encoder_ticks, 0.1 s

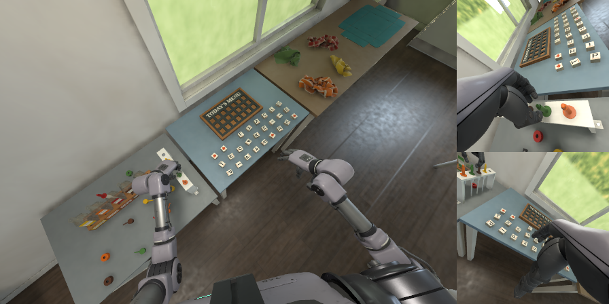R joints -27 42 131 35 -58 1, 350 -330 1092, 0 0 -100, 91 42 0, 96, tips 15 -12 123, 26 105 124, 5 106 125, -16 106 122, -40 102 103. L joints -1 1 100 20 -67 -32, 463 221 983, 0 0 -100, -87 50 0, 26, tips 15 -26 124, 22 -67 125, 5 -66 125, -11 -40 66, -27 -38 59. Torso joints 702. Base. Camera 215 -11 1789, 35 -7 -93, -20 -98 0
1736,2521,3541,2451,1385,2063,96,15,-12,123,26,105,124,5,106,125,-16,106,122,-40,102,103,2041,2058,3181,2275,1287,1682,26,15,-26,124,22,-67,125,5,-66,125,-11,-40,66,-27,-38,59,702,0,0,2048

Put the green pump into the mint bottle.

1736,2521,3541,2451,1385,2063,96,15,-12,123,26,105,124,5,106,125,-16,106,122,-40,102,103,2041,2058,3142,2281,1324,1667,19,15,-28,124,22,-63,125,5,-61,125,-12,-40,66,-27,-38,59,702,0,0,2048
